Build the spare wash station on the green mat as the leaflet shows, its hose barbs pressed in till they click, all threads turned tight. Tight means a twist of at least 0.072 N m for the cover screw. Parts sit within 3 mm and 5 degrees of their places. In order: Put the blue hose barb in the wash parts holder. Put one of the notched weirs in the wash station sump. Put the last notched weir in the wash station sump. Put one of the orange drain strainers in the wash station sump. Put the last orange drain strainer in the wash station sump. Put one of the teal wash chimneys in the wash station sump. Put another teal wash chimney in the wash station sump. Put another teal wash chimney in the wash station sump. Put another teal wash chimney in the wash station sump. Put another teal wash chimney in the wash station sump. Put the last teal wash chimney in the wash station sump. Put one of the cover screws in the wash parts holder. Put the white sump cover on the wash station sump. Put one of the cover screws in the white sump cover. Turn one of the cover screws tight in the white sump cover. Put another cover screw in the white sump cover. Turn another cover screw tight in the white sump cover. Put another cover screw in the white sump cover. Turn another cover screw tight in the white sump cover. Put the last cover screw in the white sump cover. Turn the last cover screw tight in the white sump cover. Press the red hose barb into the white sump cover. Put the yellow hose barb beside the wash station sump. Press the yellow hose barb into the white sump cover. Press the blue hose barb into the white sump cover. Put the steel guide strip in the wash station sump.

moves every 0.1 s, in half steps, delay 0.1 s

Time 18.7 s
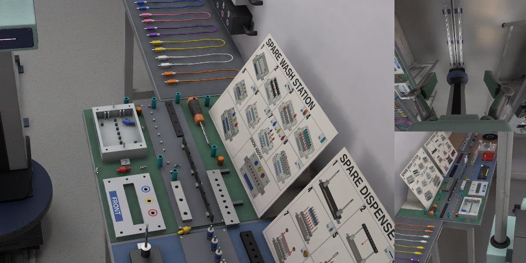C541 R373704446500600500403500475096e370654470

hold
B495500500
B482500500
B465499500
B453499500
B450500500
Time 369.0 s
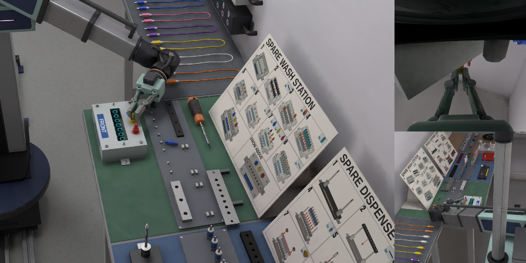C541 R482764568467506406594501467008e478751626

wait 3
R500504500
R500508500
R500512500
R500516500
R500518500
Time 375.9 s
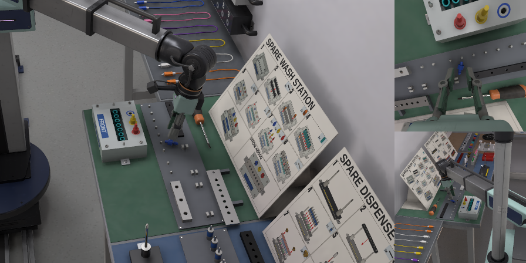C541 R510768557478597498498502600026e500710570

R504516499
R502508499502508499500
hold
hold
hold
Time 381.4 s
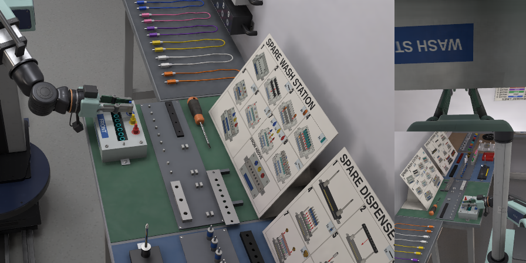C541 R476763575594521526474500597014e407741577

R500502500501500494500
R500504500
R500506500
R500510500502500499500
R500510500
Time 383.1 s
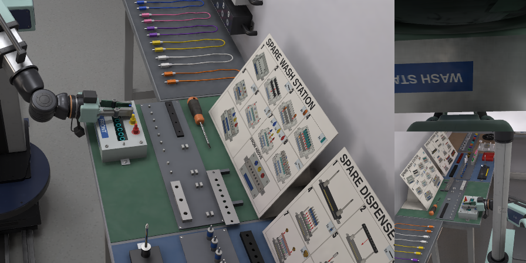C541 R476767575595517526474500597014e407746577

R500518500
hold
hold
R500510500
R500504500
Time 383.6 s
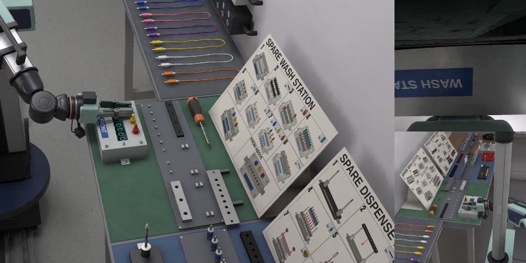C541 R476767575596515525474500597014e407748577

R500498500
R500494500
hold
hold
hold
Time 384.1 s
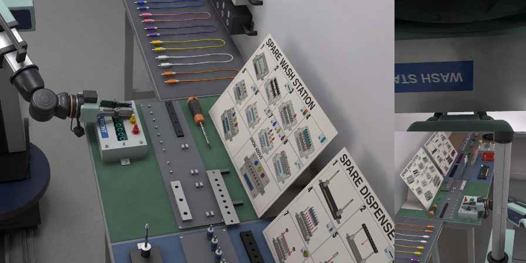C541 R476767575595518526474500597014e407746577

R500500500500500500500
hold
hold
hold
R500500500500500500500
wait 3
R500500500500500500510
R500500500500500500505
hold
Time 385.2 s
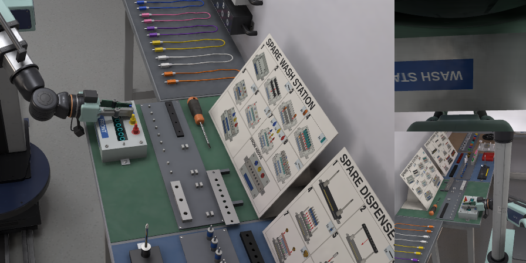C541 R476767575595519526474500597014e407745577

hold
R500498500
R500486500500500497500
R497472500
R499454498
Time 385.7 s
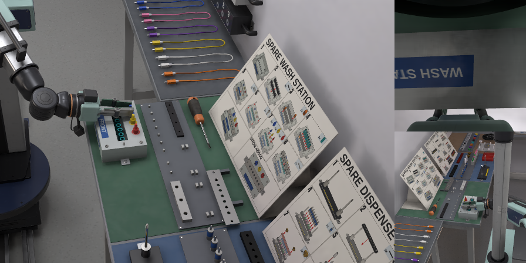C541 R476766575595519526474500597020e407745577

R502444496499498498500
R511448488493498503500
R524462478482496509528
R541484465470494517500
R555500451456490522500
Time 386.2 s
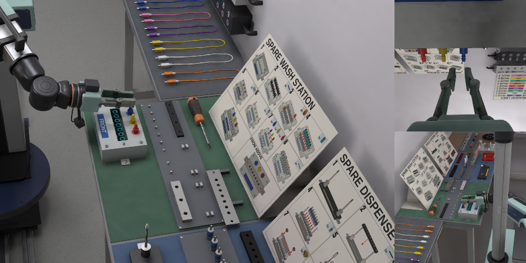C541 R478757573594522526472505596020e408737576

R570512437446484528500
R581516428439480533500
R586518421438476534500
R587518420438472537500
R584518420440468538500
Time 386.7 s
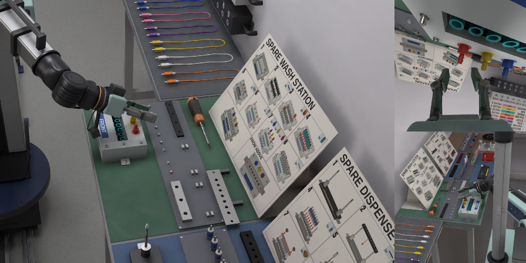C541 R493759560583550523457533584048e426726565

R584518420442464539500
R584518420444460539500
R584518420447458540500
R586518421451454542500
R584518420454452542500
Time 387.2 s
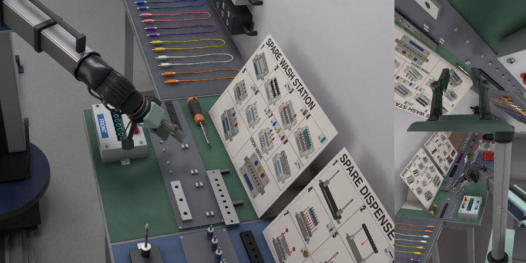C541 R510763544560578517427545552048e454717552

R587516420458450544500
R584516420461448544500
R584516420465446546500
R584516420468444546500
R581516422473446547500
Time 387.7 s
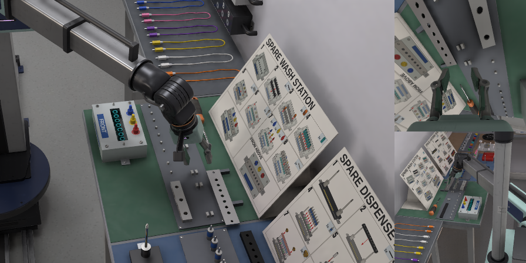C541 R527766527529595509405528510048e487711539

R576514429478448543500
R561510441485458535500
R544506459490470526500
R525504477494482515500
hold
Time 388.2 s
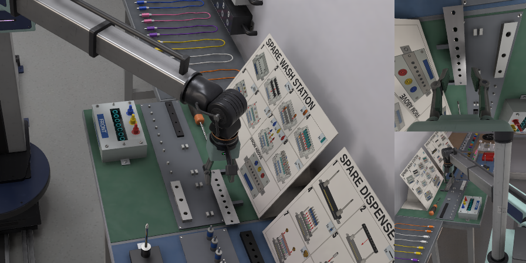C541 R540769515502600501403502478048e517710529

hold
hold
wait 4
R500520500
R502540499
R502546499
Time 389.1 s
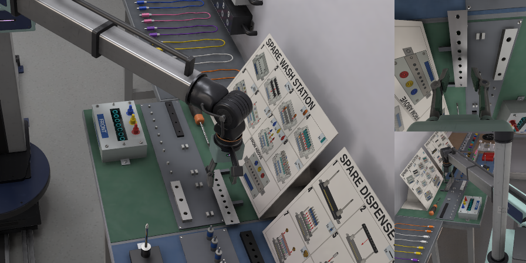C541 R541769515500600500403500475048e521711529

R502540499
hold
R500510500
hold
R500502500501500502485
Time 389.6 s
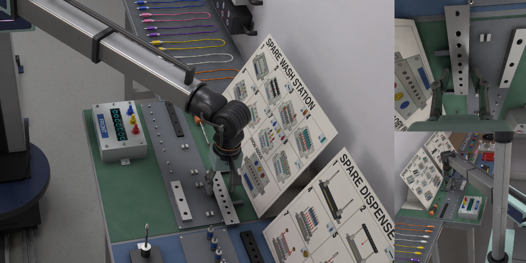C541 R541776514500600500403500475048e521717528

hold
hold
R500500500500500500500
hold
hold
R500488500
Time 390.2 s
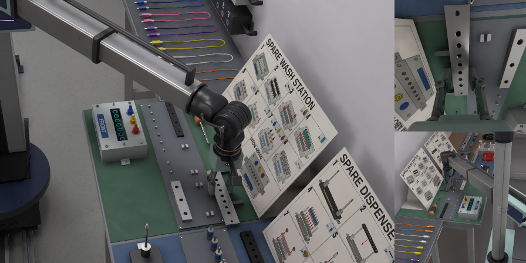C541 R541777514500600500403500475036e521717528

R498474501
R496452501
R489438506
R475440517
R455452533
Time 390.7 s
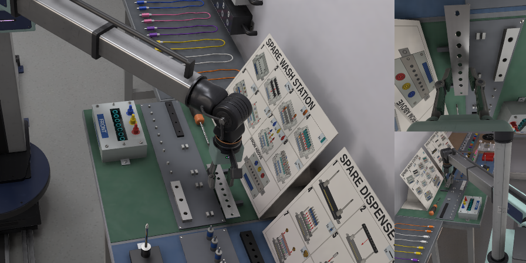C541 R541769515500600500403500475036e520712529

R425462557
R400466577
R380468593500498500500
R371470598
R366470602
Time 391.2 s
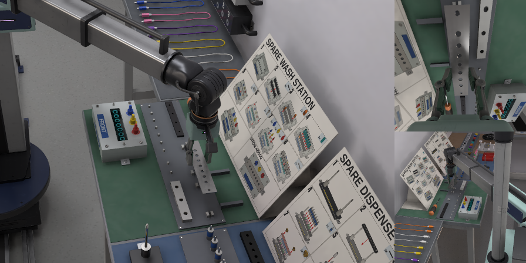C541 R523762528500600500403500475036e505705540

R366470602
R365470603
R366470602
R366468602
R368470601500498500500
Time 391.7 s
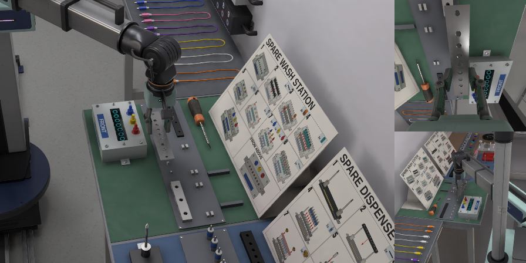C541 R496756548500600500403500475036e478699560

R377478593
R391490582
R416520565
R438550547
R463568530
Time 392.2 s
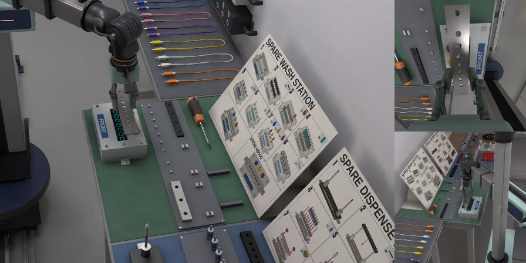C541 R474754565500600500404500474036e454697578

R481566515
R494544505
hold
hold
hold
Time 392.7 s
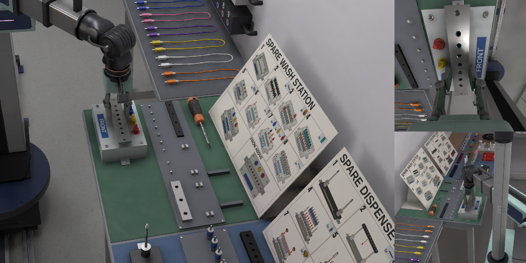C541 R471764568500600500404500474036e450706581

hold
hold
R498500501
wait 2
R500500500
R500500500500500503500
R500504500499500506500
R501506502
R500510500
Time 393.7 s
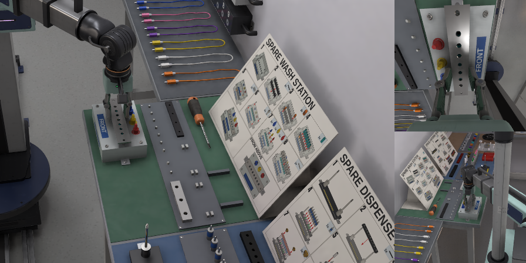C541 R470765568499600500404499474036e450706581

R500510500500500500500
R500512500
R500510500
R500508500
hold
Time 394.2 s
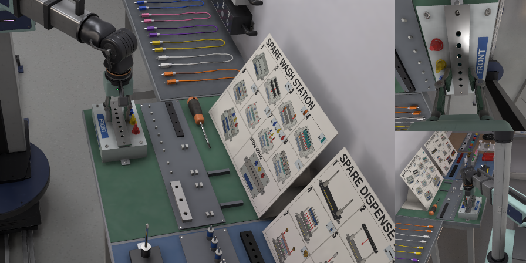C541 R470767568498600500404498474036e451708581

hold
hold
R500502500500500500510
R500502500500500500505
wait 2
R500500500
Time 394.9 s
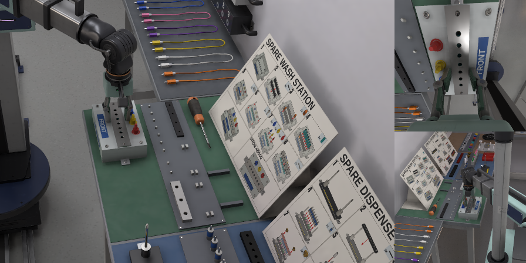C541 R470768568498600500404499474041e450709581

hold
R500490500
R500470500
R500454500
R500450500
R498448501
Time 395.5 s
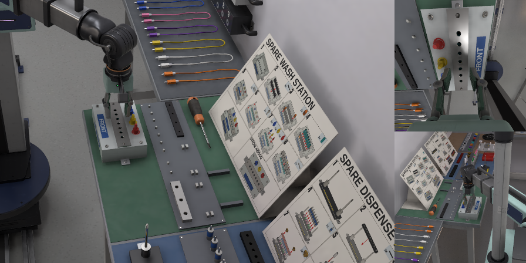C541 R470763568498600500404498474041e450706582

R496440501
R483434501
R463436502
R432438501500500500540
R400436503500500500540
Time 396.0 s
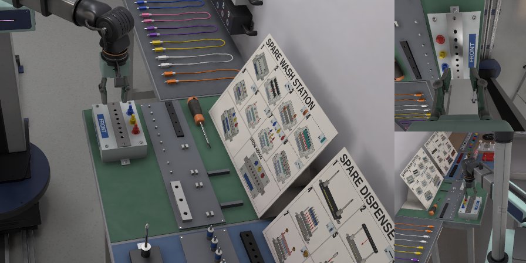C541 R467751568498600500404498474041e448696582

R376432505500500500540
R363430505500500500540
R373438504501500502533
R397450503
R433468503
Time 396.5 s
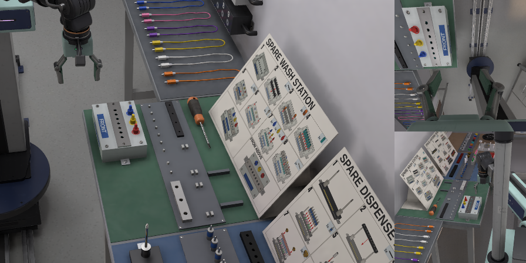C541 R443737569499600500404499474081e426685584

R464482500
R486494501498500501500
hold
R500500500
hold
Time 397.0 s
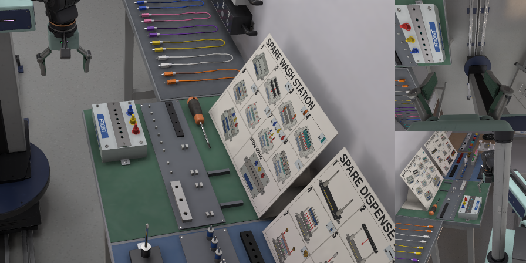C541 R436734569498600500404498474096e419681585

hold
R500500500
hold
hold
hold
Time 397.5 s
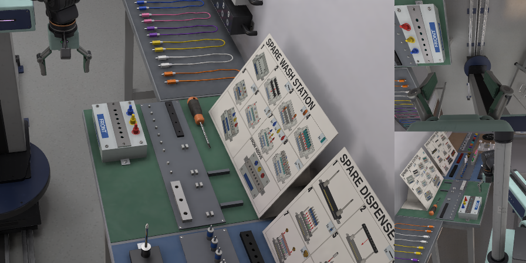C541 R436734569498600500404498474096e419681585

hold
hold
hold
hold
hold
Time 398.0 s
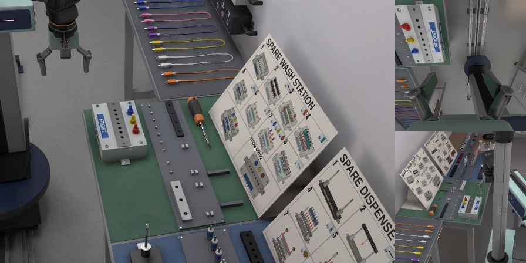C541 R436734569498600500404498474096e419681585

done
